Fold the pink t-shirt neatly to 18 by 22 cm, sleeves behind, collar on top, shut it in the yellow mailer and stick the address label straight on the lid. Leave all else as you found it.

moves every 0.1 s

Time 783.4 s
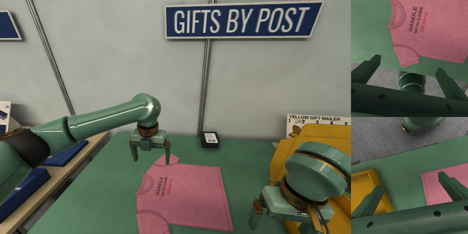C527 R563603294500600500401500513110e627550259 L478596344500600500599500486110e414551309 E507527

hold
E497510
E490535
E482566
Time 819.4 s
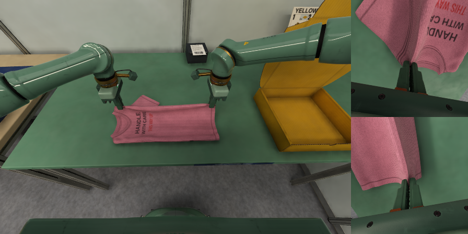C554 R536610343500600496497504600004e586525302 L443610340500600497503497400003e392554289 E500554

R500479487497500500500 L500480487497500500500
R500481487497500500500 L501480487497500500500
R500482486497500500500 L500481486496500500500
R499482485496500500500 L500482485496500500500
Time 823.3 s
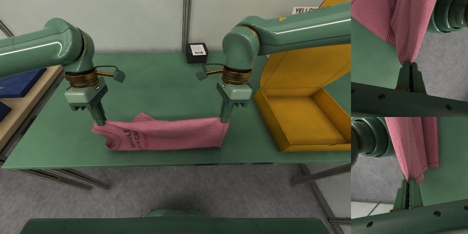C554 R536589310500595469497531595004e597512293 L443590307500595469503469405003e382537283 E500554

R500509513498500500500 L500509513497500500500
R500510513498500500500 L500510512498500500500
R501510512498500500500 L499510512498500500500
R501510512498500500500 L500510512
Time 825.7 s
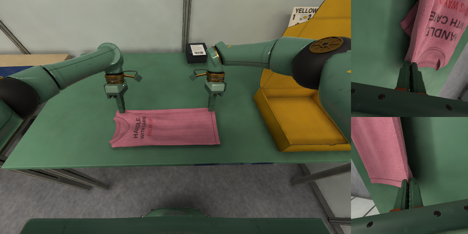C554 R536617343500591458497542591004e569538307 L443618340500591458503458409003e409554299 E500554

R500510514503500500500 L500510514504500500500
R500510514504500500500 L500510514505500500500
R501509514504500500500 L500509514505500500500
R500507511504500500500 L500507512
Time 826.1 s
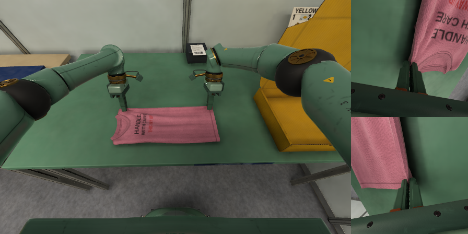C554 R536622349500593463497537593004e564543307 L443622346500593463503463407003e414557300 E500554

R500505508503500499500 L500504508503500500500
R500502504 L500502503
hold
hold
L500499500
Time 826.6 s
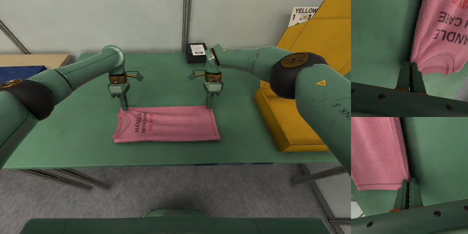C554 R536623350501593465497535593004e562545307 L443623348500594465503465406003e416557301 E500554

R500500500
hold
hold
R500497500501500501522 L501498500501500500522
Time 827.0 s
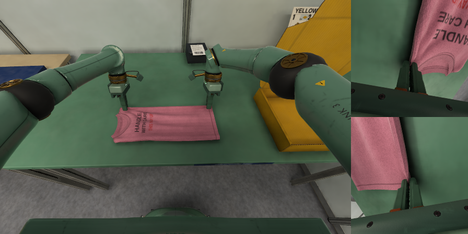C554 R536623350501594465497535593004e561545307 L443623348500594465503465406003e416557301 E500554

R500496500502500501526 L501497500501500500526
R500496500503500501500 L500496501502500500500
R500497501503501500506 L500497501503500500506
R501495504505501500500 L500495504505500500500
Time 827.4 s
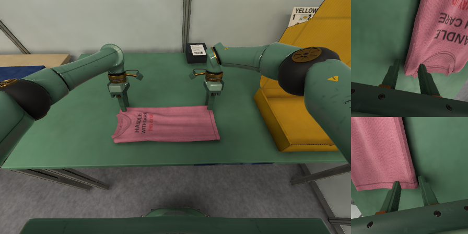C554 R536621351500595469497531595036e565543307 L443622348500595469503469405035e414557300 E500554

R501492507507500500508 L500492507507500500509
R500486508511500500500 L500485508511500500500
R499479507514500500500e528478497 L500480507514500500500
R499473502513500501500e530475494 L500474502513500500500
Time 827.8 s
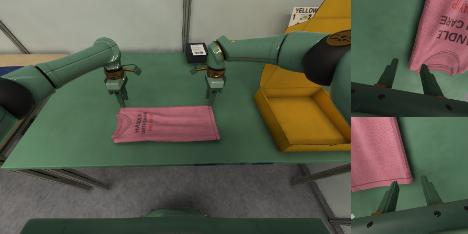C554 R536614354500599485497515599044e573535306 L443615351500599485503485401044e407554298 E500554

R500471498512500501500 L500472498511500500500
R500475496509500500500 L500475496509500500500
R500482495506500500500 L500483495506500500500
R499490497 L500490497
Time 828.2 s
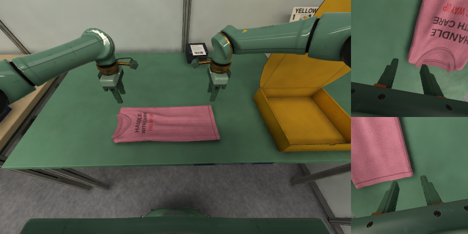C554 R536605353500600497497503600044e582526304 L443606350500600497503497400044e399550295 E500554

L500496499
hold
L500500500500500500500
hold
L501500498500499500500
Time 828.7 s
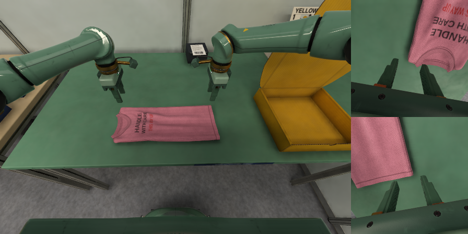C554 R536605353499600497497503600044e582526303 L443606350500600497503497400044e398549294 E500554

R498500499500504500500 L502499495500496500500
R494499499500508500500 L503499492500493500500
R491499499501512500500 L504499488501489500500
R488499499501515500500 L506500485501486500500
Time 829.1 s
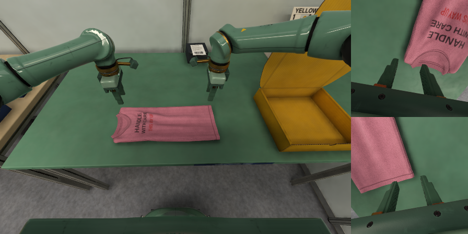C554 R534605352499600497508503600044e581526304 L444606347500600497513497401044e396549293 E500554

R487499498500516500500 L508500484500485500500
R487499498500516500500 L509499485500484500500
R486500498501516499500 L510499485500484501500
R486499498501516499500 L512499485500485501500
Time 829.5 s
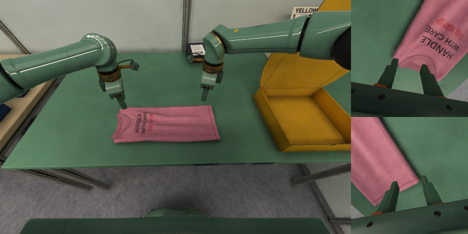C554 R528605352499600498531502595044e578526305 L448606341500600498536498407044e394547292 E500554

R486499498501516500500 L513500485500485500500
R486499498501516500500 L513500485501485500500
R486500497500516500500 L514499485501485500500
R485500497500516500500 L514499486500485500500
